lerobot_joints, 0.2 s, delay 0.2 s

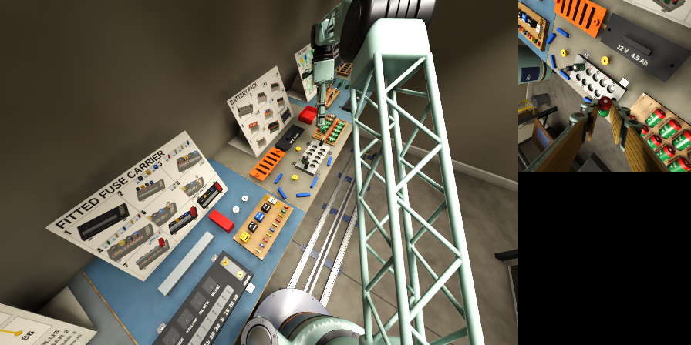R joints -31 59 52 -8 99 -83, 793 405 996, -37 -38 -85, 81 32 -49, 25. Torso joints 92. Base. Camera 41 252 1513, 50 34 -80, 57 -82 0
{"j1.pos": -31.0, "j2.pos": 59.3, "j3.pos": 52.3, "j4.pos": -7.8, "j5.pos": 99.4, "j6.pos": -83.0, "grip.pos": 14, "t1.pos": 92.2, "forward.pos": 0.0, "left.pos": 0.0, "turn_left.pos": 0.0}

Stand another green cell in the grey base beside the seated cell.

{"j1.pos": -22.8, "j2.pos": 51.3, "j3.pos": 72.0, "j4.pos": 15.2, "j5.pos": 88.4, "j6.pos": -111.9, "grip.pos": 10, "t1.pos": 92.0, "forward.pos": -0.2, "left.pos": 0.0, "turn_left.pos": 0.0}
